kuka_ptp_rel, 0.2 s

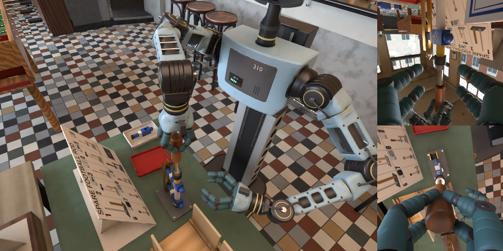R joints 117 -3 -104 56 -59 93 80, 506 47 378, 0 0 -100, -92 40 0, 2, tips 21 -7 128, 19 11 129, -19 8 129, -19 -9 129. L joints -1 59 -24 107 -24 38 -19, 459 147 221, 42 -91 0, 91 42 0, 48, tips 19 32 131, 19 -32 131, -19 -32 131, -19 32 131. Torso joints 686. Base. Camera 768 351 847, -51 -50 -70, -72 69 3

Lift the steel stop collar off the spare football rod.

R: PTP_REL {A1 0.62, A2 -0.75, A3 0.51, A4 -2.07, A5 0.27, A6 1.49, A7 -0.84}
R: GRIP(0.0)
R: SET_thumb({thumb_x -0.8, thumb_y 1.7, thumb_z -2.5})
R: SET_index({index_x 0.0, index_y -2.7, index_z -3.7})
R: SET_middle({middle_x 0.0, middle_y -2.8, middle_z -3.8})
R: SET_ring({ring_x 0.0, ring_y 2.6, ring_z -3.7})
L: PTP_REL {A1 0.07, A2 -0.02, A3 -0.04, A4 -0.07, A5 -0.02, A6 0.03, A7 0.03}
L: GRIP(47.9)
